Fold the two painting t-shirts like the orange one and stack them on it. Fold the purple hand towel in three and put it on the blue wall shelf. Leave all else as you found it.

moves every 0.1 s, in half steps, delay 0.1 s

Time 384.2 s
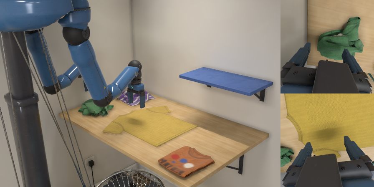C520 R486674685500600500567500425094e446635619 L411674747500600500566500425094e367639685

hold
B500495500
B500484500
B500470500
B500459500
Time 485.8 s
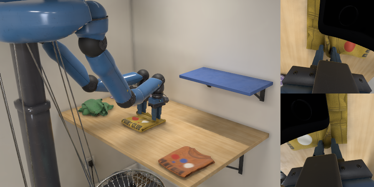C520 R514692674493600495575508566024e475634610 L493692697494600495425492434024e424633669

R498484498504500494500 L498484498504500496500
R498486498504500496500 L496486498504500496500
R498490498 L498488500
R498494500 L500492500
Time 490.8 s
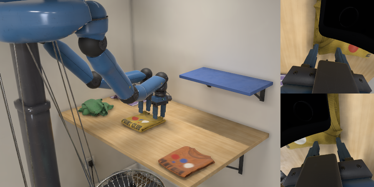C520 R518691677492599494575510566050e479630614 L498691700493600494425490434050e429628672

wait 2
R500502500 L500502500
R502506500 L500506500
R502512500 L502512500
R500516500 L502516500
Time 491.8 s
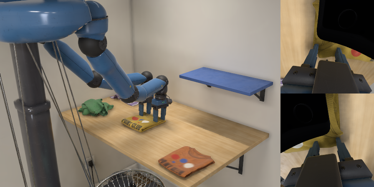C520 R518697677492599493575510566050e479629615 L498697700493600494425490434050e430627672

R502514500 L500514500
R500510500 L500510500
hold
hold
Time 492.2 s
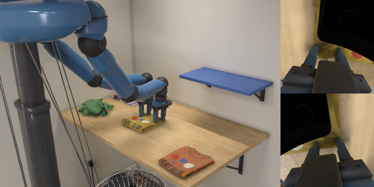C520 R518698677492600494575510566050e479628615 L498698700493600494425491434050e430627672

L500508500
R500508498
R500508498498500500492 L500506500498500502492
hold
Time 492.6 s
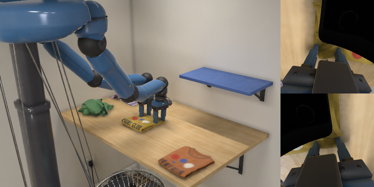C520 R518698677493600494575510566050e479629615 L498698700493600494425491434050e431627673

R500510500 L500508500
R500510500500500502500
R500508498
hold
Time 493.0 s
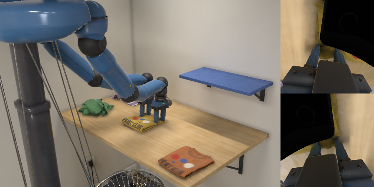C520 R519698678493600494575509566042e479629615 L499698700493600494425490434042e431626673

R498508498498500502496 L498508498500500500496
hold
hold
hold
R498508498500500502493 L496506498498500502493
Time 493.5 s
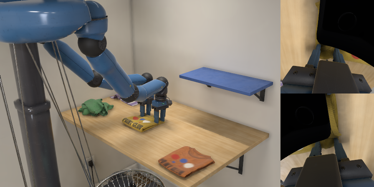C520 R519698678493600494575510566039e480628616 L499698700493600494425491434039e431627672

hold
R498508496498500500500
hold
R498508496498500502494 L498506500500500502494
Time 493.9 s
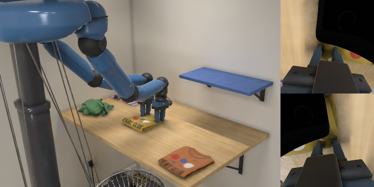C520 R519698678493600494575509566032e480629615 L499698700493600494425491434032e430627672

hold
hold
hold
R498508498498500500493 L498506500500500502494
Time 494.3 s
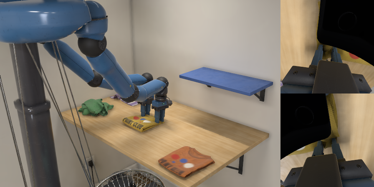C520 R519698678492600494575510566027e480628616 L499698700493600494426491434027e431627673

hold
hold
hold
R498508498500500502493 L498506500498500500493
hold
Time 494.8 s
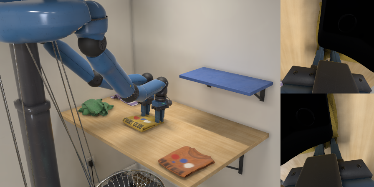C520 R519698678492600493575510566016e480628616 L499698700492600494426490434017e431626673

L498506500500500500500
R500508498
R500508498498500500494 L498506500500500500493
hold
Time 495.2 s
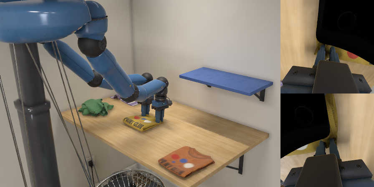C520 R519698678492599494575510566012e480628616 L499698700493600494425490434012e431627673

L500506500500500502494
L500508500500500502494
R500508498500500500494
R500508498500500500494
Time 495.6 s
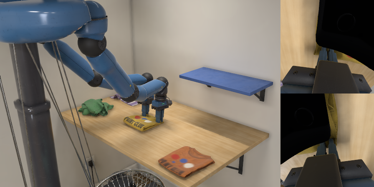C520 R519698678492599493575510566008e480628616 L499698700492599493426490434008e431626673

hold
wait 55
R498500498 L498500500
R498492496500500500500 L498492500502500498500
R498486496502500498500 L498486500
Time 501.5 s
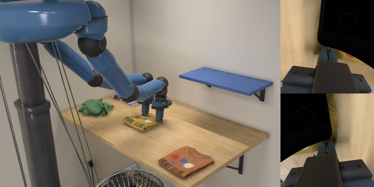C520 R518698677492600494575510566008e479629615 L498698700493600494426490434008e430627672

R496478496 L496478498502500498500
R496474498500500498500 L496474498
R496476496500500498500 L494476496502500498500
R498480498502500498500 L496480498
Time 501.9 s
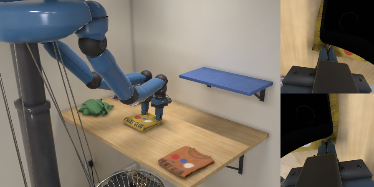C520 R518693677494600495575508566007e478631613 L498693700494600495426492434008e428629671

R500484498 L498484500
R500490500 L500490500500500498500
hold
hold
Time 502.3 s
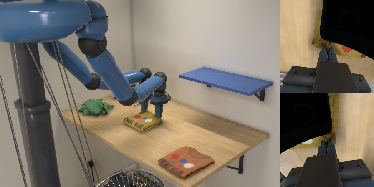C520 R518690677494600496575507566007e477631612 L498690699495600496425494434008e427630670

hold
R498490498502500498500 L496490498502500500500
R496480496502500496500 L494480496504500498500
R492474492502500494500 L492474494504500496500
